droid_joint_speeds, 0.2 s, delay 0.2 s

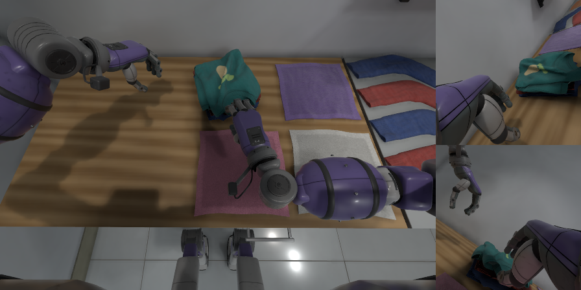R joints 64 46 -97 129 -56 -73 101, 417 -37 849, 69 25 -68, 66 15 73, 34, tips 15 22 125, 21 71 125, 4 72 126, -13 72 122. L joints 57 57 -34 117 56 -56 11, 516 186 893, 14 -9 -99, -83 53 -17, 40, tips 15 -19 125, 21 -74 126, 4 -74 126, -13 -75 122. Torso joints 407. Base. Head 0 66. Camera 154 0 1263, 41 0 -91, 0 -100 0

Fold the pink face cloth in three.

[0.03, 0.00, 0.08, 0.28, 0.31, -0.23, -0.36, 0.59, 0.000, -0.010, 0.000, 0.000, 0.009, 0.000, 0.000, 0.005, 0.000, 0.000, 0.009, 0.000, 0.00, 0.00, 0.00, 0.00, 0.00, 0.00, 0.00, 0.58, 0.000, 0.000, 0.000, 0.000, 0.000, 0.000, 0.000, 0.000, 0.000, 0.000, 0.000, 0.000, 0.000, 0.000, 0.000, 0.00, 0.00, 0.00]
